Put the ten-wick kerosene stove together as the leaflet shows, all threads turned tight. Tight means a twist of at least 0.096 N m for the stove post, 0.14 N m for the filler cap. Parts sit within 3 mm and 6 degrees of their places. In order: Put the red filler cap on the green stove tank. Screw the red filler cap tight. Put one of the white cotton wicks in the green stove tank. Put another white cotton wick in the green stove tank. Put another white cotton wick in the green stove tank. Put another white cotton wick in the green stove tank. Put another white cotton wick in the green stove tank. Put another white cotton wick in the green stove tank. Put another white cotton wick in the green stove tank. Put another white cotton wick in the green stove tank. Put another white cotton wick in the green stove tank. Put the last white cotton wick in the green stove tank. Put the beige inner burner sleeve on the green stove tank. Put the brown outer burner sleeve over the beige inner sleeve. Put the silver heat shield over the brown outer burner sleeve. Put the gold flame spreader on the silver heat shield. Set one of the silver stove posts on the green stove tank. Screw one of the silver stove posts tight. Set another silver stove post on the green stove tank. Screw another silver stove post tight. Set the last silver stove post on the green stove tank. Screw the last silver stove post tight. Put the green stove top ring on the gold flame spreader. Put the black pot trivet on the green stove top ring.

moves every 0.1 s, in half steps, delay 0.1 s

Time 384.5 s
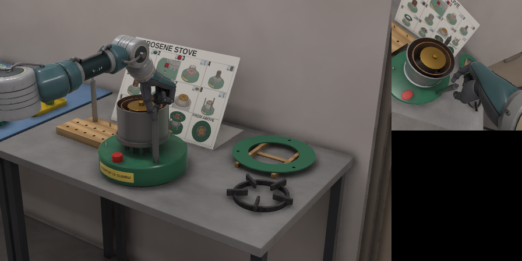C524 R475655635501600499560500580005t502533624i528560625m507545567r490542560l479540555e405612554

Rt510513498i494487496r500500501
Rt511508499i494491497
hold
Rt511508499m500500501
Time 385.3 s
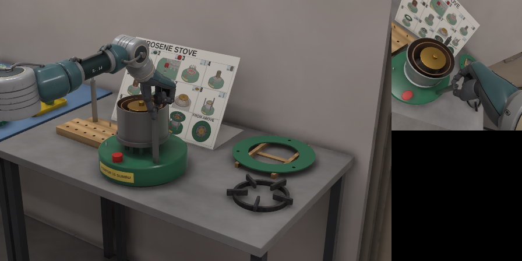C524 R475655635501600499560500580002t508534625i522558626m507545569r490541561l478540555e405612554

Rt510513495i497488495
Rt509514495
Rt504500500i498501500l501500500
Rt503497500i499503500
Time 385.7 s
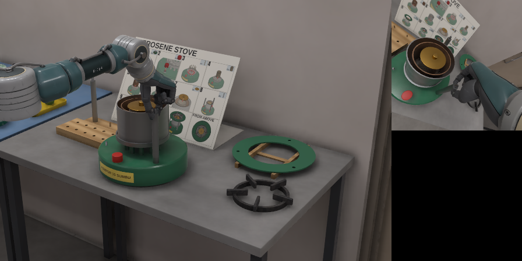C524 R475655635501600499560500580005t514532624i516560625m507545569r490541562l478540556e405612554

Rt502495500i499505500
Rt499496500i501503500
Rt493499500i506501500
Rt487503500i510497500
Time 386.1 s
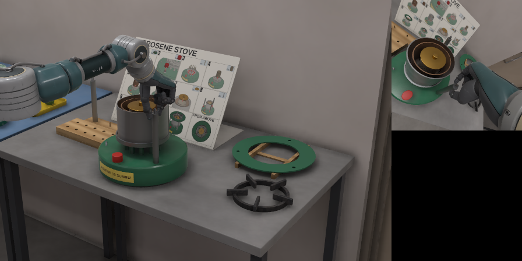C524 R474655635501600499560500580012t515528624i517565626m507545569r490541562l479540556e405612554

Rt487507500i512494500
Rt493508499i507493499
Rt501509499i500491498
Rt508512499i494488497
